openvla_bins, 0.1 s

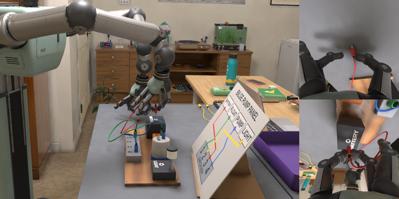R 25 32 1416, -12 81 58, -96 6 -28, 6, tips 0 -13 144, 23 77 145, 0 11 146, -23 89 140. L -57 66 1641, -15 94 31, 92 25 -32, 26, tips 0 23 128, 23 -102 129, 0 -21 130, -23 -102 129. Base. Camera 551, 3 -96 -28

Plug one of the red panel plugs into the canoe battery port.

128 128 128 128 128 128 0 128 128 128 128 128 128 128 128 128 128 128 128 128 130 128 128 128 128 53 128 128 128 128 128 128 128 128 128 128 128 128 128 128 128
